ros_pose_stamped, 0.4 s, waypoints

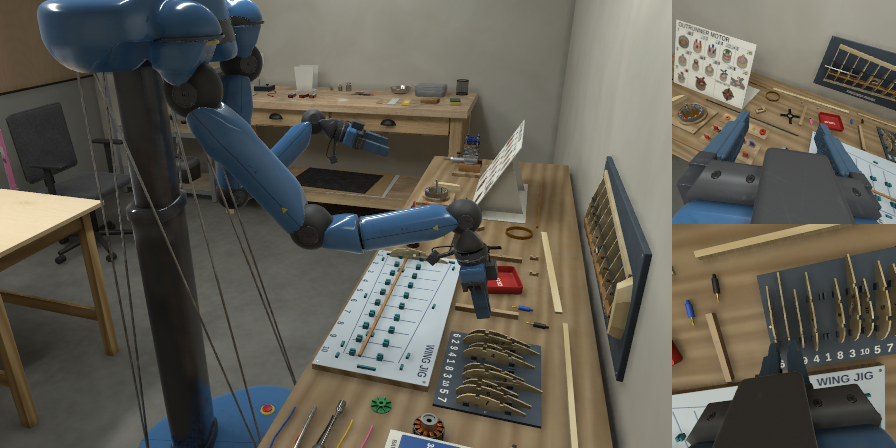R 674 -239 95, 25 -7 -97, -26 -96 0, 14. L 467 330 310, 94 0 -34, 0 -100 0, 94. Base. Camera 424 -1284 752, -6 92 -40, 100 6 -2
right_pose: {position: {x: 0.6745, y: -0.2391, z: 0.0952}, orientation: {x: 0.983, y: -0.132, z: 0.129, w: 0.019}}
right_gripper: {position: 0.0136}
left_pose: {position: {x: 0.4673, y: 0.3297, z: 0.3104}, orientation: {x: 0.818, y: -0.001, z: 0.575, w: 0.000}}
left_gripper: {position: 0.0940}
base: {forward: 0.0000, left: 0.0000, turn_left: 0.000}

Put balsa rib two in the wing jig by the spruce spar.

right_pose: {position: {x: 0.6830, y: -0.2499, z: 0.0738}, orientation: {x: 0.982, y: -0.132, z: 0.131, w: 0.020}}
left_pose: {position: {x: 0.4672, y: 0.3302, z: 0.3102}, orientation: {x: 0.818, y: -0.001, z: 0.575, w: 0.000}}
base: {forward: 0.0001, left: 0.0001, turn_left: 0.000}
